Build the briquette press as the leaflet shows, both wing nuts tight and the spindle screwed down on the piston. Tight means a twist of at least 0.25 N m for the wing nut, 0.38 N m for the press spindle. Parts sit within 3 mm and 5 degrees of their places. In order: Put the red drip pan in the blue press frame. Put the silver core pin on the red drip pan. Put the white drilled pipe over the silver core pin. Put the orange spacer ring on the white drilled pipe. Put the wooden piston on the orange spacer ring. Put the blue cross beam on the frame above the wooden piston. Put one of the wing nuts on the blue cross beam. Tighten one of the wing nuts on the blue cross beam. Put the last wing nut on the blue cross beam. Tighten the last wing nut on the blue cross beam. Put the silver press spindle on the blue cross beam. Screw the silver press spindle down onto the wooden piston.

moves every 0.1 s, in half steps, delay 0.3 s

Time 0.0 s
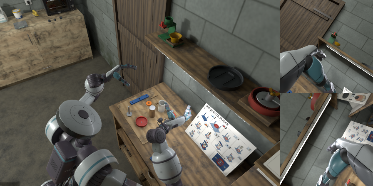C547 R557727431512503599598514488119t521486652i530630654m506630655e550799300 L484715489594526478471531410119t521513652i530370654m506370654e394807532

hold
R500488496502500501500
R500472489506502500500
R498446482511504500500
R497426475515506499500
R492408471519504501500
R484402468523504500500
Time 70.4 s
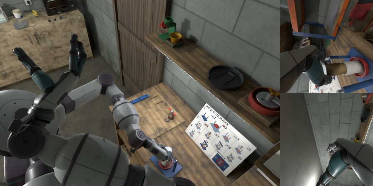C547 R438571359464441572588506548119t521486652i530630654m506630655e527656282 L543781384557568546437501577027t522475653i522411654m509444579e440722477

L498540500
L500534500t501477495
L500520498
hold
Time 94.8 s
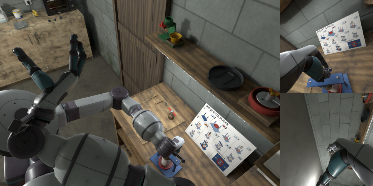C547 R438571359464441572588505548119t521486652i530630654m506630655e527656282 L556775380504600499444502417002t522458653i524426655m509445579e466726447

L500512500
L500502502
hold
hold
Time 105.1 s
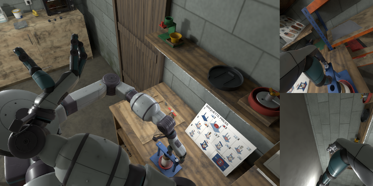C547 R438571359464441572588506548119t521486652i530630654m506630655e527656282 L554782374500600500428500569031t521477653i521405655m509446593e452715468

Li499501499
hold
L500500496t500495500i500505500
L505500494t500492500i501509500
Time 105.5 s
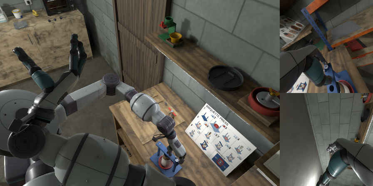C547 R438571359464441572588506548119t521486652i530630654m506630655e527656282 L554782374500600500428500569031t521477653i521404655m509446593e452715468

L507502493t500489500i501512500
L507502493t500489500i502513500
L505502492t500491500i502514500
L505502494t500495498i501509498m500500499
L504504496t502485495i503519494m500500496
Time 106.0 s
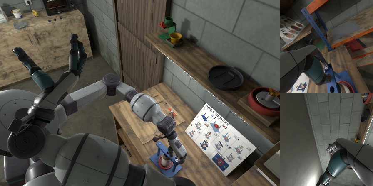C547 R438571359464441572588506548119t521486652i530630654m506630655e527656282 L555782373500600500428500569021t521469653i522410655m509446593e453715467

L504502496t503474489i505529488
L504502496t503475490i505530488m500500496
L504500498t502476490i505530487m500500496
L502504498500508500500i505525489m500500496
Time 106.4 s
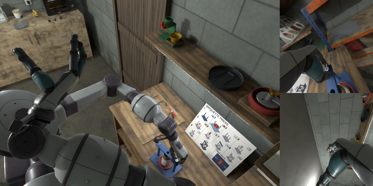C547 R438571359464441572588506548119t521486652i530630654m506630655e527656282 L556782371500600500428500569004t522458651i523420654m509446591e454716466

L500506498500524500500t502479491i503522490m500500496
L496506496500538500500t502481492i497519492m500500496
L498506500502548500500t502486494i497515494m500500496e512520481
L500506502502552502500t502490496i499510496m500500496
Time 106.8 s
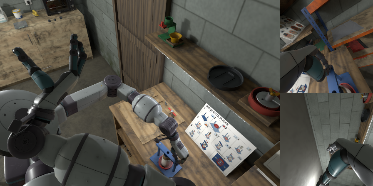C547 R438571359464441572588506548119t521486652i530630654m506630655e527656282 L557782371501600500428501569000t523448649i530432651m509446587e454716465

L498508500500554502500t500497499i498505498m500499497
L500508502500552502500t500501500i499500500m500499498
L498508500500552500500t498504501i499497501m500499499
L498508500502554502500t497505502e531510457
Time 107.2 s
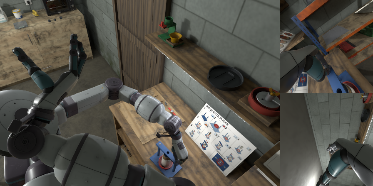C547 R438571359464441572588506548119t521486652i530630654m506630655e527656282 L557782371501600500452500588000t523449650i526432651m509446581e457719461

L496508500502554502500t496499500i501506499e533504453
L498508502502554502500t496492498i502515496e534502449
L498508502502554502500t496491497i503516495e534502447
L496508502502550502500t495494498i502514495e534500447
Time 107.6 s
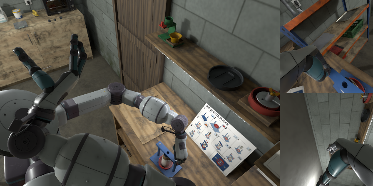C547 R438571359464441572588506548119t521486652i530630654m506630655e527656282 L557782371501600499486501599000t527451650i524425653m509444579e461724454

L496510502502544502500t494498499i502510497e529498453
L496510504500536502500t493501500i501506498e520498462
L494510503500524502500t492503501i501505499
L493510505502516502500t491503501i501504499
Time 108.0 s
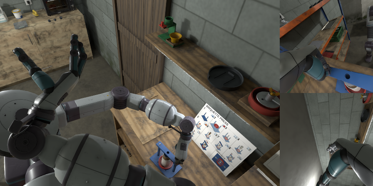C547 R438571359465441572588506548119t521486652i530630654m506630655e527656282 L558782370501600499517500599000t529450650i524426654m509444579e468723445

L493510505502514500500t491502501i501506499
L493510505502514500500t491503501i501505499
L493510505502512502500t490503501i501504499
L493510505502512502500t490505501i501503499
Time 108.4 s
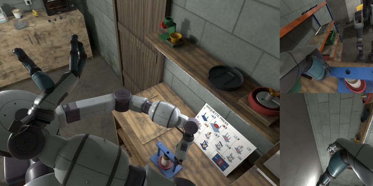C547 R438571359464441572588506548119t521486652i530630654m506630655e527656282 L558781370500600499536501593000t532450650i524425654m509444579e471723439

L493510507500512502500t489506502i500501500m500500502
L493510507500512502500t489507502m500501503
L493510507502512502500t489505502i500503499
L493510505502512500500t489506502i500502499
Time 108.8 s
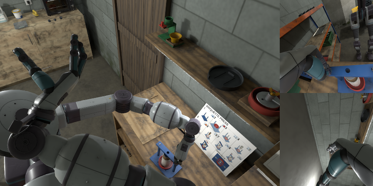C547 R438571359464441572588506548119t521486652i530630654m506630655e527656282 L558781370500600500542500591000t533450650i524425654m509444579e472722437

L493510507502512500500t489507502i500501499m500500502
L493510507500512502500i500502500m500500502
L500500502500498500500t489506502m500500502
hold
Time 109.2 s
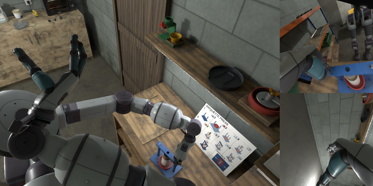C547 R438571359464441572588506548119t521486652i530630654m506630655e527656282 L558781370501600500546500589000t533450651i524424654m509445581e473722436

Li500503500m500500501
hold
hold
L495506508500490502500t491506502
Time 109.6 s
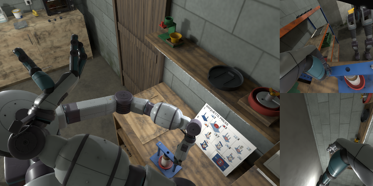C547 R438571358464441572588506548119t521486652i530630654m506630655e527656282 L558781369501600500546500589000t533451651i524425655m509446584e473722436

L493512509500476502500t490511502i500497499m500500502
L493510511500470502500t489519502i499488500m500500503
L495508510500472502500t490526502i498483500e480504534
L501500508500478502500t492525502i498485500m500500503
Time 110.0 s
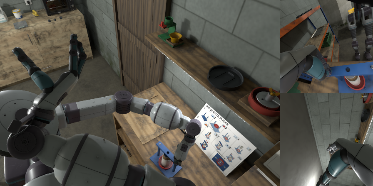C547 R438571358464441572588505548119t521486652i530630654m506630655e527655282 L558781369501600500544500590000t532451651i524426655m509446584e472723437

L502488500500486500500t498512500i499490499
L500474498t499503500i499497500m499500505
L500460504500496500500
L500450534500494500500t500499500i500502500m500500503
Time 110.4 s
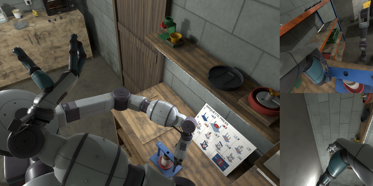C547 R438571359464441572588505548119t521486652i530630654m506630655e527656282 L557782371499600500525500597026t522474653i522409655m509446587e469723443

L501454568500488500500e477474544
L502474597498476502500e461484562
L501492605498468502500e453494567
L501512603500462502500e447506567
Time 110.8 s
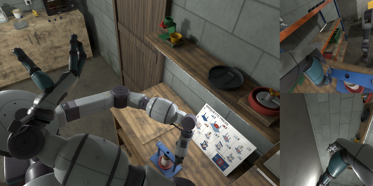C547 R438571359464441572588505548119t521486652i530630654m506630655e527656282 L557776371500600500522500598031t521478653i521405655m508446592e468720446

L500516593500460500500e447508563
L501520587500460500500e448508559
L501522587500460500500e448506555
L501522587500460500500e448506551
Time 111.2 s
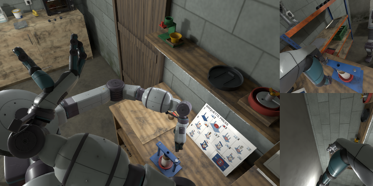C547 R438571359464441572588506548119t521486652i530630654m506630655e527656282 L557772393499600500501500600030t521477653i522407654m509446593e459718459

L501522589500460500500e449506547
L501522589500460500500e449506543
L501524587500460500500e449504541
L501522587498460500500e452502537
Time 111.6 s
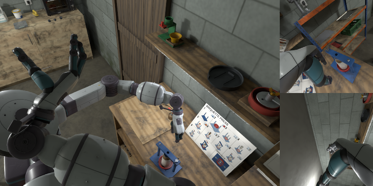C547 R438571359464441572588505548119t521486652i530630654m506630655e527656282 L557776410499600500473500596030t521477653i522407654m509446593e449719470

L501524587500460500500
L501522587500460500500
L501522587500460498500
L501522587500460498500e459498528
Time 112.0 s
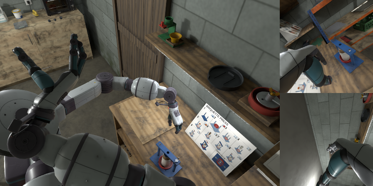C547 R438571359464441572588506548119t521486652i530630654m506630655e527656282 L557780428498600499447500585030t521477653i522407654m509446593e439720478

L501522589500460498500e463494526
L501520587500460500500
L501522587500460500500
L503520587500460500500
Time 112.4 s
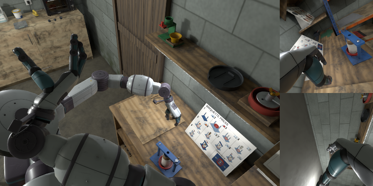C547 R438571359464441572588506548119t521486652i530630654m506630655e527656282 L557785446499600498426500567030t521477653i522407654m509446593e430721484

L501522587500460500500
L501524587502460500500e478492514
L501524587502460498500e481490512
L501522587502460498500e485492508
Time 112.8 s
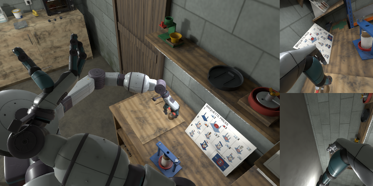C547 R438571359464441572588505548119t521486652i530630654m506630655e527656282 L557788463499600497410500544030t521477653i522407654m509446593e424720487

L501522589500460500500e487496507
L501524587500460500500e494498503
L501528585500460500500e498500502
L503526585502460498500
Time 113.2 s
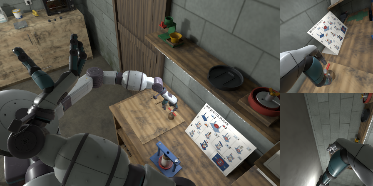C547 R438571359464441572588506548119t521486652i530630654m506630655e527656282 L557793479500600497402500521030t521477653i522407654m509446593e421719489

L501532585502460500500
L501544587502460500500
L502552591502462500500
L501568583502470500500e526528479
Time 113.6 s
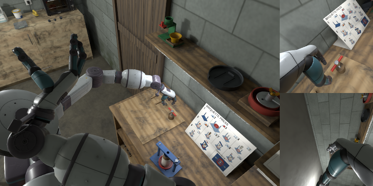C547 R438571359464441572588505548119t521486652i530630654m506630655e527656282 L558797499501600496401500489030t521477653i522407654m509446593e420719490

L503576567502480500500e531534473
L502570540502490498500e527534477
L502554516
L500532502
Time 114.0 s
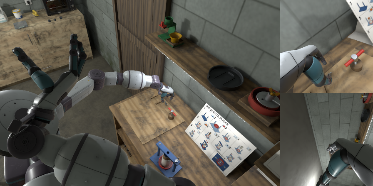C547 R438571359464441572588506548119t521486652i530630654m506630655e527656282 L557808516501600496406500465030t521477653i522407654m509446593e424724487

L500516498502500500500
hold
hold
hold
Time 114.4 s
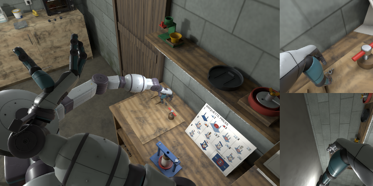C547 R438571359464441572588506548119t521486652i530630654m506630655e527656282 L558819522502600496408500460030t521477653i522407654m509446593e428729483

hold
hold
L500512500t500497500i500503500
L500524500t500495500i500504500
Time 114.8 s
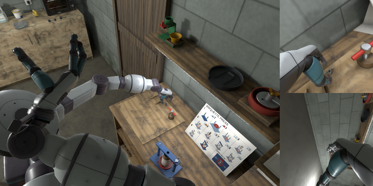C547 R438571359464441572588506548119t521486652i530630654m506630655e527656282 L557819521502600497408500460030t521477653i522407654m509446593e428730483

L502532500i500504500
L502528502502500500500
L502516500t501487498i502514498m500500498
Lt500499500i500502500m500500501
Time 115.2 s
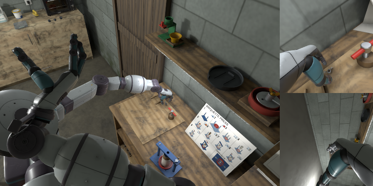C547 R438571359464441572588505548119t521486652i530630654m506630655e527656282 L557822521502600496408500461027t521475653i522409655m509446593e429731482

L500504500t501495499i501505499m500500499
Lt499505501i499494501m500500501
Lt499505501i499494501
Lt500500501i500499501
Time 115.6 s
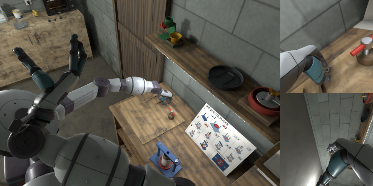C547 R438571359464441572588506548119t521486652i530630654m506630655e527656282 L558825522502600497408500461014t522466652i523418654m509446592e430733480

Lt500496500i500503500
Lt500495500i500504500
Lt500494500i500505500
hold
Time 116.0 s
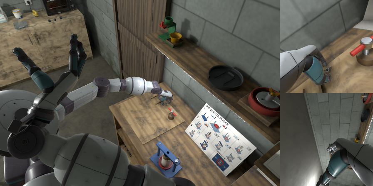C547 R438571359464441572588506548119t521486652i530630654m506630655e527656282 L558825522502600497408501461019t521470653i523414654m509446593e430733480

Lt500495500i501505500
Lt500495500i501506500
Lt500495500i501506500
Lt500495500i501506500
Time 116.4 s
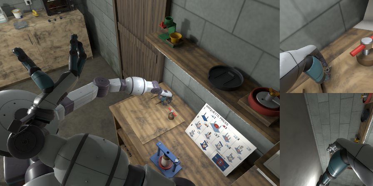C547 R438571359464441572588506548119t521486652i530630654m506630655e527656282 L558825522502600497408501460012t522464653i523418655m509446593e430733480

Lt500495500i501507500
Lt500498500i501508500
Lt500497498i501505498
Lt500493497i501509496m500500497
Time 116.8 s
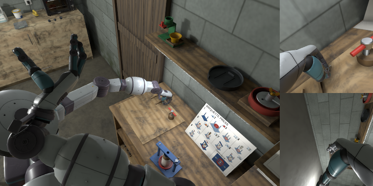C547 R438571359464441572588506548119t521486652i530630654m506630655e527656282 L558825522502600497408501460004t522459654i523422656m509446593e430733480

Lt501488496i502511495m500501496
Li502511497m500500496
L498500500m500500496
L498484500m500500496
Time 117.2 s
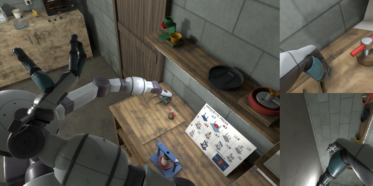C547 R438571359464441572588506548119t521486652i530630654m506630655e527656282 L558825522502600498408501460002t522458653i524424655m509446592e430733480

L498464500m500500496
L499430494t501493499i501508498m500500496
L496410481500498500500t501496499i500505498m500500496e470442535
L489406457500494500500t501495499m500499497e462434538
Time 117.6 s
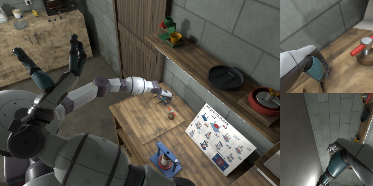C547 R438571359464441572588506548119t521486652i530630654m506630655e527656282 L558825522502600497408501460001t522457653i524424655m509446587e430733481

L483416432498492500500t501493498i501507498e458438536
L479428411498490500500t501492498i501508498m500499499
L478442403498486502500t501491498i501509498m500499498
L477454395500484502500t501490497i501510497
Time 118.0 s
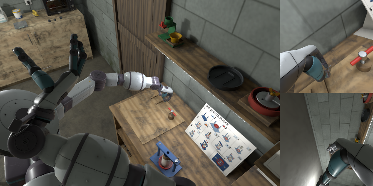C547 R438571359464441572588505548119t521486652i530630654m506630655e527656282 L557809518502600498409501459002t522458653i524424655m509446581e424723487

L477460393500484502500t501489497i502511497
L476464389498486502500e491480507
L476470389498486502500e500482502
L476474389498486502500t501490497e508486499
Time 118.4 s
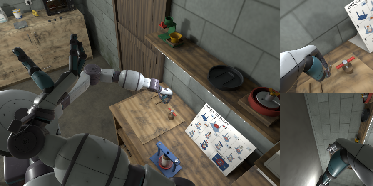C547 R438571359464441572588505548119t521486652i530630654m506630655e527656282 L553796499503600498413502451002t522457653i524424655m509444579e416714493

L476476387500486502500e517490494
L476476387500486502500e523492490
L478476385500484502500e530494487
L476476387498484502500e536494484
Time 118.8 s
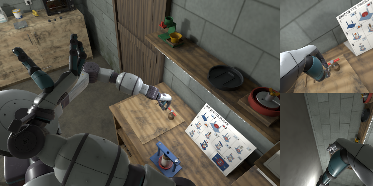C547 R438571359464441572588505548119t521486652i530630654m506630655e527656282 L548789477504600498418502442002t522457653i524425655m509444579e415711494

L476478385500486502500e542496480
L476476387500486502500e547494475
L476478387500486502500e554496469
L476476387500484502500e558496466
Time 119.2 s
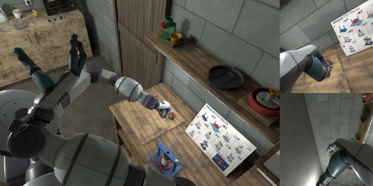C547 R438571359464441572588506548119t521486652i530630654m506630655e527656282 L543785455504600498425502434002t522457653i524425655m509444579e420710492

L476478385500484502500e565498461
L478476385500486502500e567500457
L478478387500488502500e567500453
L477480391500490504500e566500451
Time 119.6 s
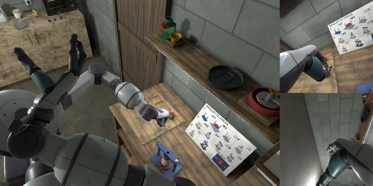C547 R438571359464441572588505548119t521486652i530630654m506630655e527656282 L539780435505600498431502427002t522457653i524425655m509444579e429709487

L478488401e560502450
L485506428500496502500
L492524459500498502500
L497522486t502491497i501510497
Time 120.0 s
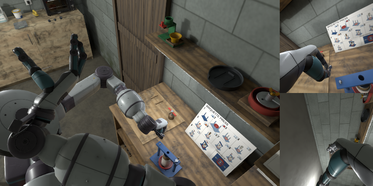C547 R438571359464441572588506548119t521486652i530630654m506630655e527656282 L534775410505600498439502421002t522457653i524425655m509444579e441709478

L498512498t501494498i500506498
Lt501496499i500505499m500500501
Lm500501502
Lm500501503
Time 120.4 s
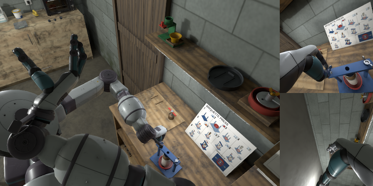C547 R438571359464441572588506548119t521486652i530630654m506630655e527656282 L532777400504600499441502420002t522457653i524425655m509444579e447712473

hold
hold
L500502500
L500506498
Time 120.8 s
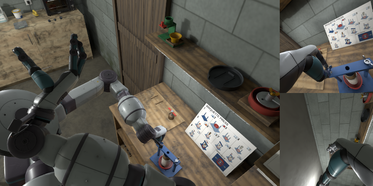C547 R438571359464441572588505548119t521486652i530630654m506630655e527656282 L532778400504600498441501420003t522458653i524424655m509445581e447712473

L500510498
L500514498
L500512498502500500500
L500512498
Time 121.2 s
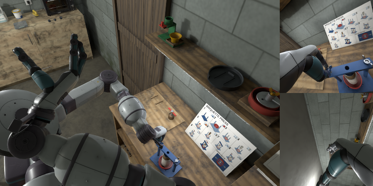C547 R438571359464441572588506548119t521486652i530630654m506630655e527656282 L532778400504600498441501420003t522458653i524424655m509445582e447712472

L500510500500504500500
L500506500500518500500e486492515
L498502500500532500500
L498500500500540500500
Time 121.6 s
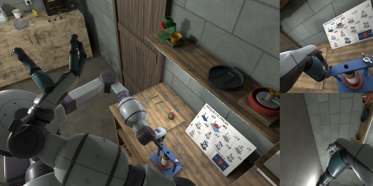C547 R438571359464441572588506548119t521486652i530630654m506630655e527656282 L532781400504600499441502420003t522458653i524424655m509445582e448714472

L498500500498542500500
L500500500498540500500t500495499i501507498e465486530
L500500500498536500500t499494498i501508497
L500500500498522498500i501509497m500499498
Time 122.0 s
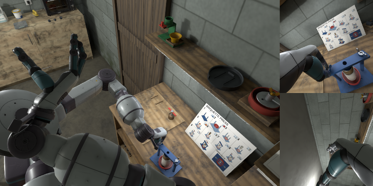C547 R438571359464441572588506548119t521486652i530630654m506630655e527656282 L532782400503600499427502432002t523457653i523424656m509445582e444712475

Lt499493498
Lt499493498i502510498m500499497
Lt499492498i502511497
Lm500500499
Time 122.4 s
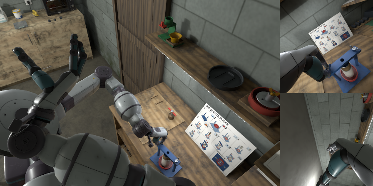C547 R438571359464441572588506548119t521486652i530630654m506630655e527656282 L532782400503600498413502451002t523456653i524424655m509445582e438710480

Lt500496499i501505499
Lt500500499i500499500m500500501
Lt500501500
Lt500501500i500499500
Lt500501500
